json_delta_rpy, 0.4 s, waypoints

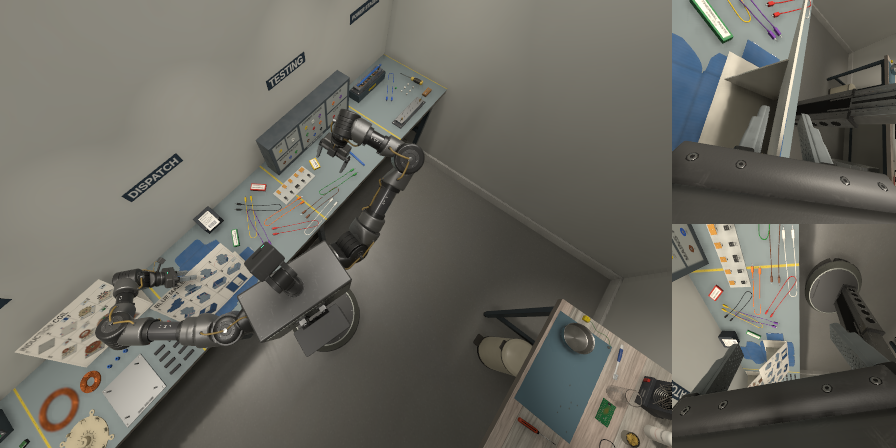R 431 -393 564, 7 31 -95, -90 -39 -19, 110. L 455 415 249, -20 -72 -67, -84 -23 49, 37. Base. Camera -128 -68 1512, 30 -18 -94, -56 -83 -2

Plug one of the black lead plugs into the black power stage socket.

{"right": {"position": {"x": -0.1, "y": -0.2, "z": 0.0}}, "left": {"position": {"x": 1.2, "y": 5.0, "z": 4.7}, "rotation": {"roll": 0.2, "pitch": 0.0, "yaw": -0.1}, "grip": 0.40}, "base": {"forward": 0.1, "left": 0.0, "turn_left": 0.0}}
